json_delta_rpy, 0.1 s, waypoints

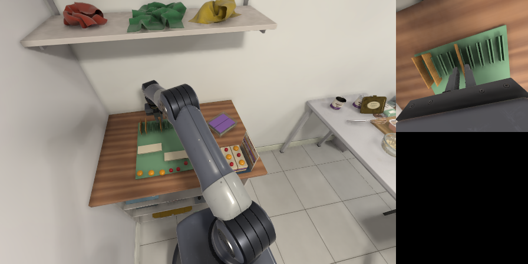R 702 167 73, 11 0 -99, -8 -100 0, 15. Base. Head -16 50. Camera 16 134 741, 62 -17 -77, -27 -96 0

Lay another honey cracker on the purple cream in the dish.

{"arm": {"position": {"x": -0.2, "y": 0.0, "z": -2.0}, "rotation": {"roll": -0.1, "pitch": -0.1, "yaw": 0.7}}, "base": {"forward": 0.2, "left": 0.7, "turn_left": 0.0}, "head": {"pan": 0.9, "tilt": 0.0}}
